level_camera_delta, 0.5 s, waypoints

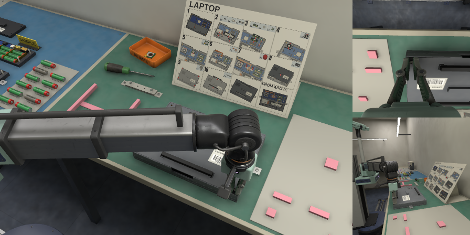R 109 771 448, 0 100 0, -90 0 43, 7. Base. Camera 820, -4 74 67, 100 6 0

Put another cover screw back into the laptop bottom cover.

R501501500500659500493 B500500500
